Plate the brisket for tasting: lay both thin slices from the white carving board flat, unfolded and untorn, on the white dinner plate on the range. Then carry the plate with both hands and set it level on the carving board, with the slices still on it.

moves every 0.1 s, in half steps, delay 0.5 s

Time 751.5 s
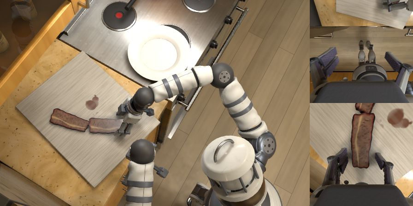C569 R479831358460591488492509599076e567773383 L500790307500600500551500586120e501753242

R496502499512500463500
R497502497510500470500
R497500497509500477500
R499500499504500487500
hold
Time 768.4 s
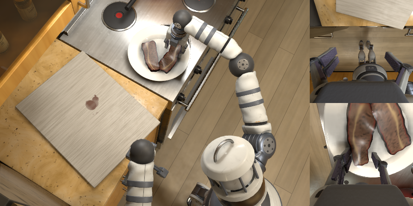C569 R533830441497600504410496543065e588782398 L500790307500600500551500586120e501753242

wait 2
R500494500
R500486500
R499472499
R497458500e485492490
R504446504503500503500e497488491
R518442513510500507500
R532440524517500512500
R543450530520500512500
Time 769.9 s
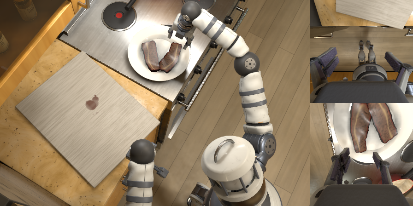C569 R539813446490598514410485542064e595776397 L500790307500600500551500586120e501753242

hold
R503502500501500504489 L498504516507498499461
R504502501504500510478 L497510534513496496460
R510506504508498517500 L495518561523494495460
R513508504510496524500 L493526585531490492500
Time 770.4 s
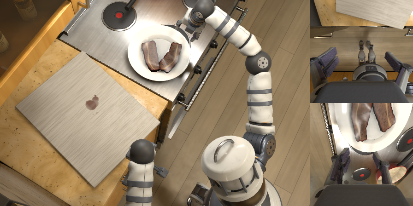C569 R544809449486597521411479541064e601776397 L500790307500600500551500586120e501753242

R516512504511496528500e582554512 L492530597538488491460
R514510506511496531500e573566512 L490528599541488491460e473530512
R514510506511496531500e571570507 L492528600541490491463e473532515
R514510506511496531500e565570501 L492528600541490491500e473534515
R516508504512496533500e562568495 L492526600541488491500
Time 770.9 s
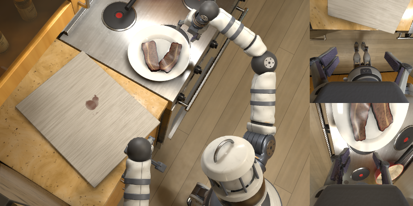C569 R545810450476594526414467538051e612779399 L499793318504599514547486587103e499755245

R516510504511496531500e558564488 L490528599541488491500
R516510504511496531500 L489530600541488491500
R514510506512496530500 L492526597541488491500
R516510504512494530500 L492526597541488491500
R517508506512494530500e547556474 L492526597543490492500
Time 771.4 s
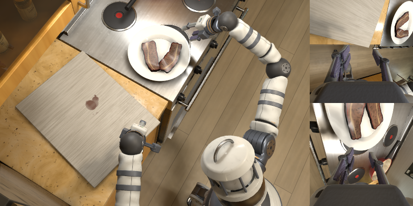C569 R549813451450580534425441530042e629797400 L497800343509588546536454581041e493763250

R517508506512496533500e541552471 L490526599543490492500
R517510506512496533500e539552468 L489528597541488491500
R516510504512496533500e537546467 L489528597541488491500
R516510504512496530500e534536466 L490526596541488491500
R516510504511496528500 L490528596540488489500
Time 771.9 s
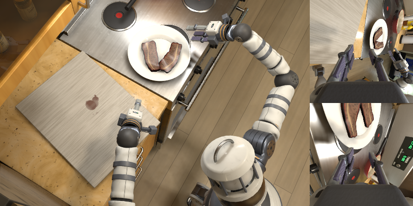C569 R553815452429559539444420520042e642812395 L494808369510566574523426563042e489772259

R516504504511496528500 L490520593538488491500
R511508503508496523500 L492522572530490493500
R507504502505498514500 L492512549524492496500
R503500500 L494504525
R500500500501500501500
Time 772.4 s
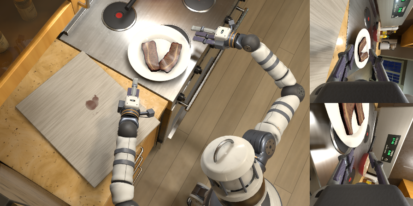C569 R557817453415533542468406508042e651824386 L492815394506537593511407536042e490785273

R500502500
hold
hold
R494502506500498500500 L501506501
R489506511500496500500e494486511 L500514503
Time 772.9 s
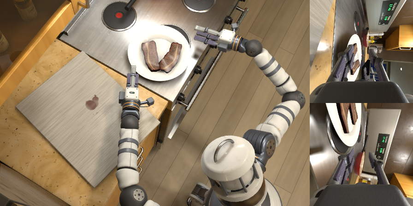C569 R559818454412521542479402504042e653829383 L491818405503521598506402521042e494793283

R483518517500494500500e490482515 L499526504
R483532520500492500500e487488515 L499536504
R487540513e493496507 L500540506
R499550501e504502496 L500546506
R503538497e509504492 L500530503
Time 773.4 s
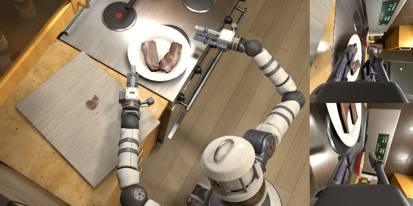C569 R558818455411521541479402503042e652828384 L491819405502521598506402521042e494793283

R503528497 L501522501
R494512497 L504508507
R489506494 L508502511
R476504490 L514502520
R468504487 L518504527
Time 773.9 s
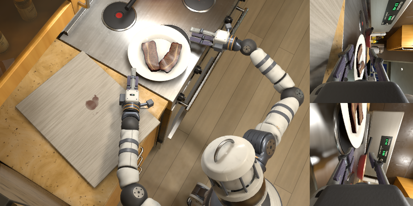C569 R555828457410520538479402502042e652827385 L491829406502521598506402521042e494800285

R463502485 L522506531
R463502485 L522504531
R472502488 L518502524
R482502493 L511502517
R490500496 L506500509
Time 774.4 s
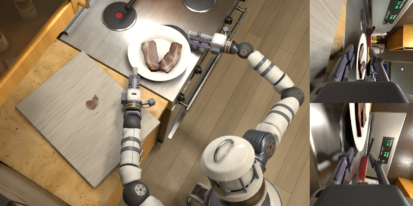C569 R551830455410520538479402502042e651825386 L494830410502521598506402521042e497803288

hold
hold
R501500499500500500460 L499500499500500500460
R500500500500500500460 L500500500500500500460
R500500500500500500460 L500500500500500500460
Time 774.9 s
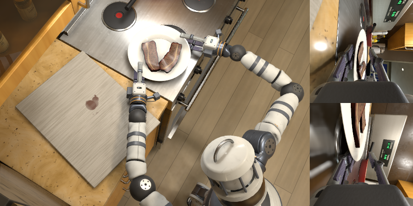C569 R545831453410521538479402503042e649822389 L498831416502521598505402521042e502808293

hold
L500498500501500499470
R500498500500500500465
hold
R500496500
hold
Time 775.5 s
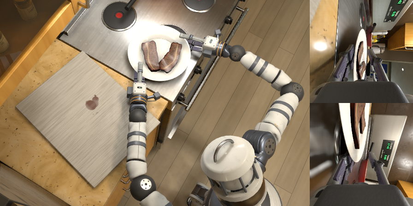C569 R545831453410521538479402503035e649822389 L497831416502522598506402521007e502808293

hold
hold
hold
R501496499
hold
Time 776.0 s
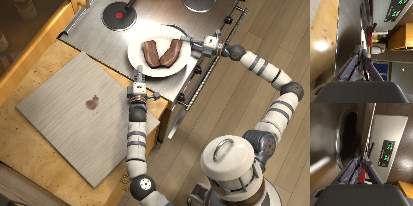C569 R545831453410522537477403502003e649822389 L498831416502522598506403522002e502808293

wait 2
R501492499500502506500 L499494499504500501500
R504488499503502509500 L499488496507500504500
R504480499507502510500 L500482497511500506500
R503476500508500511500 L500478497511500506500e504468501
R501472501507500510500 L497474497510500504500e504470501
R503470500504500510500 L497470497507500504500e503474500
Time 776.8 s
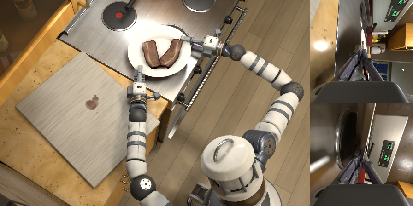C569 R545831453410522538477403501003e649821389 L498831416502522598506403522002e502808293

R504470499 L497472497506500503500
R503470500500502506500 L497474497
R501476499 L496478496
R503480500 L497482497
L497490497
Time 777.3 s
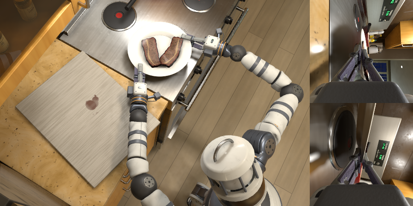C569 R545826453409514539482402494003e650824388 L498826416502515599511402515002e503801293

hold
R501496501
hold
R501494501
R499492499499500504500 L494494497
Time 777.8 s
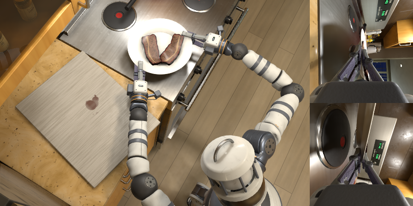C569 R545821453409513539483402493003e650822388 L498821415502514599513402513002e503798293

R494486497 L492488494504498499500
R487476496 L485478490
R482464493499498504500 L479466487503496500500
R473454493499498504500 L472454483
R466446488500496506500 L466448480503494500500
R456444484500494506500 L459446473504492499500
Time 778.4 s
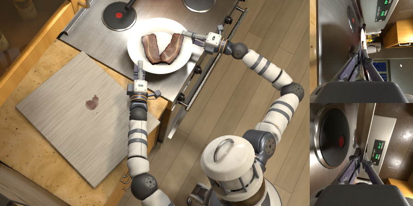C569 R544819452409513538483402493003e650822389 L497820415501513599513402513002e502797292

R448444481500494506500 L452446465504492499500
R439448475500492506500 L445450461503490500500
R437454472500492506500 L441456457503490500500
R435462468500490506500 L443464453504488501500
R431468464500488506500 L441470446504486501500
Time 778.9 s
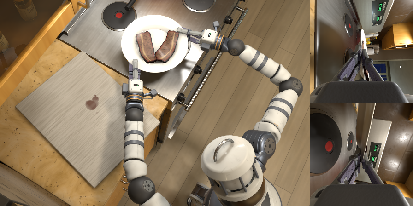C569 R536809450407512535484402492003e645815393 L491809411498512599513402512002e500789288

R428476458499488504500 L440478438504486501500
R427484454499488504500 L440486436503486500500
R428494452499486504500 L443496433503484500500
R433502451497486506500 L449502430503484500500
R437508447499486504500 L454508427503484500500e508460462
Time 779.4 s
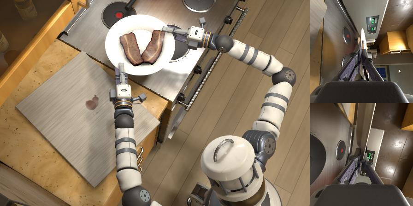C569 R519799442404510528487402489003e635806399 L477799399489511599513402512002e496778278

R441516446499486504500 L458516426503484500500
R443522444497484503500 L461522423501482501500
R447526443497484503500 L464528423501482501500
R451528441497486503500 L468528425503484500500
R455530440497486503500 L471530425503484500500
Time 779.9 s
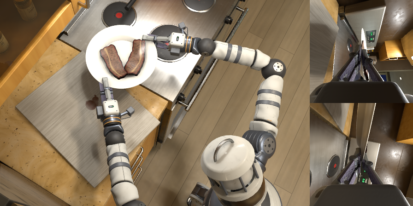C569 R500799430402508516489402486003e622798403 L464799382478509597512402512002e495768266

R460530442496486501500 L477532425503484500500
R463534442496486501500e465536507 L481534423503484500500
R465536442496486501500e466542505 L485536425500484500500
R468536442497486503500e469544502 L487536426500484500500
R472534443497488503500e472542502 L490536429503486500500
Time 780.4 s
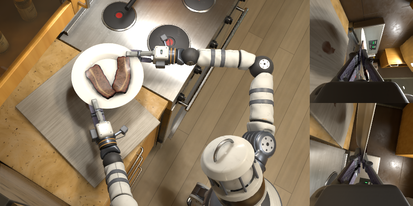C569 R486806415400508503492402484003e610797404 L456806363465509593511402514002e496762257

R477536447496488501500e476544498 L491538433503488500500
R479534450496490501500e477544500 L494536439503488500500
R485538453496490501500e480548497 L496540442501488499500
R489528460496492501500e484542496 L496530450503490500500
R492526469494494500500 L498528460501492499500
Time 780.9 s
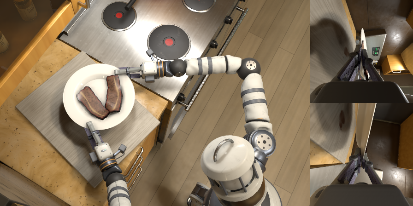C569 R476815400401508491494402484003e600806405 L453815345453509588510402516002e495761250

R497522480494496497500 L499524473501494496500
R500522489493498493500e497504500 L500524483500496492500
R503518494493498490500e499488501 L499520490499496490500
R504514499492500489500 L499516493499498487500
R506508500492500489500 L499512496499498487500
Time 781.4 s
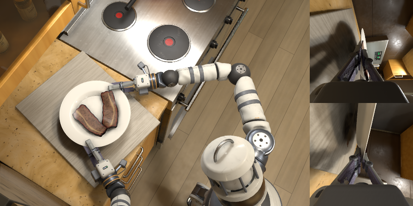C569 R470824389402509482494401484003e594814404 L452824332446510584507402517002e492763246

R504506501493500490500 L500508497499498490500
R504504501494500494500 L500506497499498493500
R504504501494500497520 L500506497500498494520
L500506497
hold
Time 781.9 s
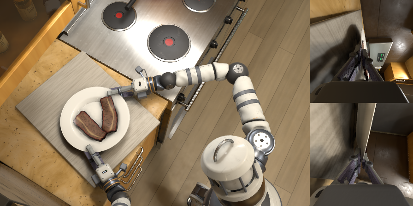C569 R470829388403517481486402487003e592811404 L452829330447518583498402519002e492764244

hold
hold
hold
R501502499499500499500
hold
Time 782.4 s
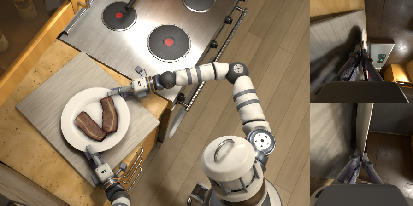C569 R470830388404519480483402488008e592811404 L452830330447520582494402520014e492763244

hold
hold
hold
hold
R500500500
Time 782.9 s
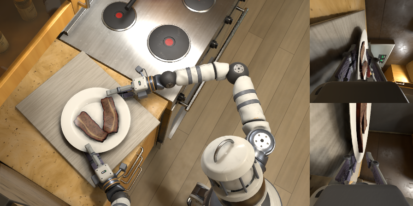C569 R470830388404519480482402490026e593811404 L452830330447520582494402520026e492764244

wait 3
R503500506 L499500493
R507500513 L499500484
R514500523500500497500 L499498473e503494480
R521498530 L499496465499500499500
R526496536 L498496458
R525490537 L498490458
R519476531 L498476466
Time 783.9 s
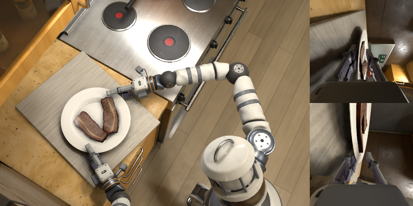C569 R471830389404520480482402490026e594813404 L452830329447520582494402520026e492764243

R514460523500500500510 L499458476500500500510
R510442513 L499444484
R506436506500502500525 L499436490500500500525
R501432501 L499432499
R499432499500500500526 L499432501500498500523e527484462
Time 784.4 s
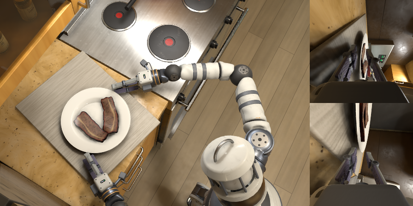C569 R476829397404521480481402489026e599817405 L452828320447521582493402520026e493761233

R499446499 L500448503e506508449
R499464499 L500464500e492522449
R499486501 L500484500
L500492500501502501500
R500502500
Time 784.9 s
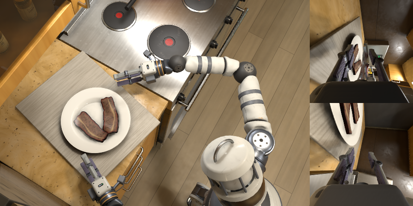C569 R478813399404521481481402490057e600809405 L452813317447521582493402521055e502754224

hold
hold
hold
hold
hold
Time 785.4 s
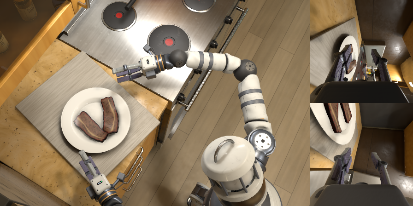C569 R478807399404521480481402489057e599807405 L452807317447521582493402521056e501757217

hold
hold
hold
hold
hold
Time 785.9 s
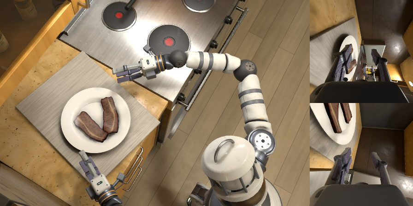C569 R478807399404521480481402489057e599807405 L452807317447521582493402520056e501757217

hold
hold
hold
hold
hold
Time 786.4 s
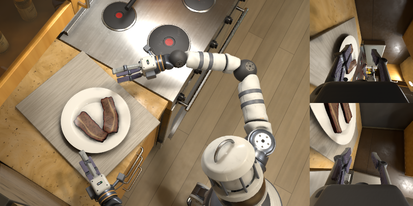C569 R478807399404521480481402489057e599807405 L452807317447521582493402520056e501757217

done
